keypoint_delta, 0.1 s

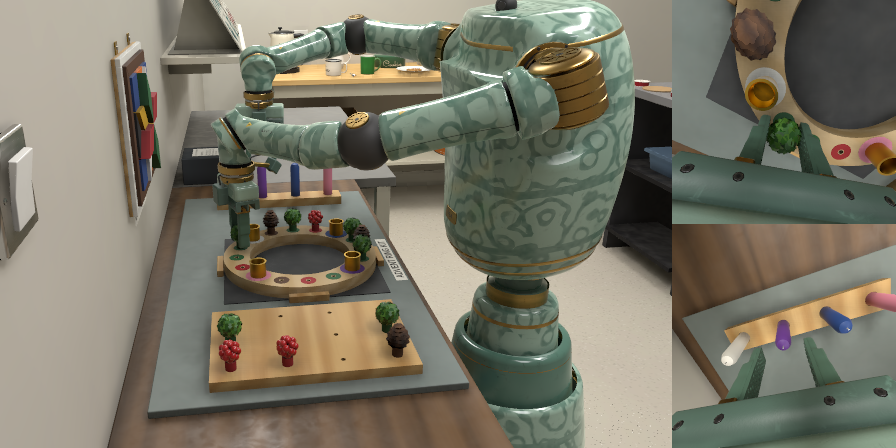R -178 421 1530, 0 100 0, 100 0 7, 48. L -189 499 1208, 0 100 0, 46 0 -89, 34. Base. Camera 557, 0 36 93, 100 0 0

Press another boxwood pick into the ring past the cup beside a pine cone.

R500499500 L500497500483499530514499470 B500500500
